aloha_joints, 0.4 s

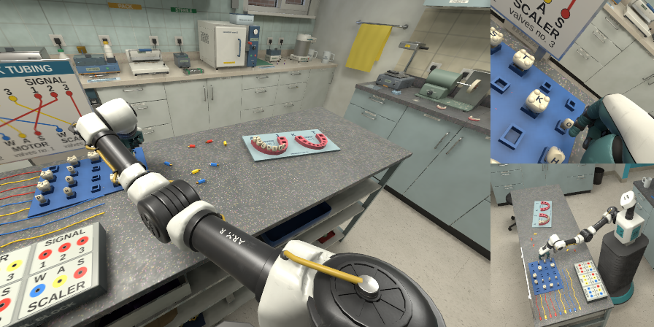R joints 73 -7 41 -16 -74 20, 754 -190 952, -1 0 -100, 96 -27 0, 25, tips 15 19 124, 15 74 125, 7 44 74, -10 40 66, -22 39 60. Torso joints 276. Base. Head -46 35. Camera 100 -65 1385, 51 -58 -63, -71 -70 7
[1.279, -0.116, 0.708, -0.273, -1.292, 0.357, 0.26, 0.015, 0.019, 0.124, 0.015, 0.074, 0.125, 0.007, 0.044, 0.074, -0.010, 0.040, 0.066, -0.022, 0.039, 0.060, 0.276, 0.000, 0.000, 0.000, -0.799, 0.618]

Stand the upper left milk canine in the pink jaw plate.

[1.266, -0.117, 0.708, -0.275, -1.279, 0.360, 0.19, 0.015, 0.024, 0.124, 0.015, 0.069, 0.125, 0.007, 0.044, 0.074, -0.010, 0.041, 0.065, -0.022, 0.039, 0.060, 0.276, 0.000, 0.000, 0.000, -0.799, 0.618]
